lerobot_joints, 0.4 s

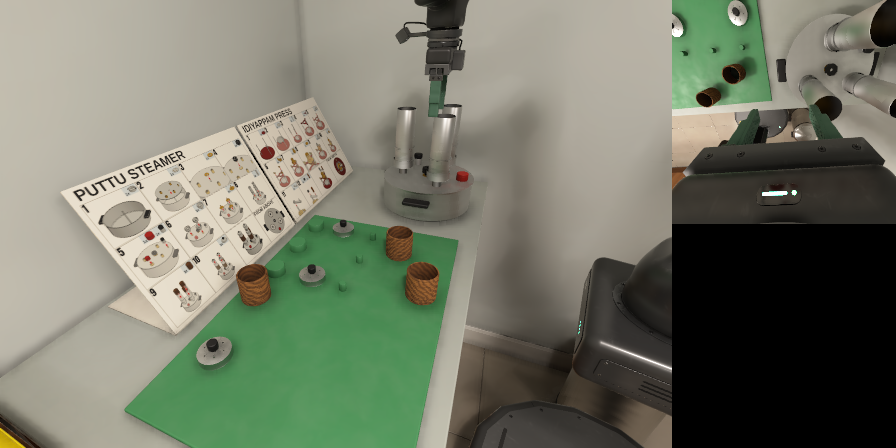R joints 10 27 74 0 79 -23, 539 -152 309, 0 -1 -100, 22 -97 1, 72. Torso joints 457. Base. Camera 254 604 468, 53 -68 -50, -80 -59 -4
{"j1.pos": 10.0, "j2.pos": 27.4, "j3.pos": 73.9, "j4.pos": -0.4, "j5.pos": 78.7, "j6.pos": -22.9, "grip.pos": 65, "t1.pos": 456.9, "forward.pos": 0.0, "left.pos": 0.0, "turn_left.pos": 0.0}

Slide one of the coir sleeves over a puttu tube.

{"j1.pos": -0.4, "j2.pos": 26.8, "j3.pos": 82.8, "j4.pos": 0.2, "j5.pos": 70.2, "j6.pos": -12.7, "grip.pos": 68, "t1.pos": 456.9, "forward.pos": 0.0, "left.pos": -0.1, "turn_left.pos": 0.0}
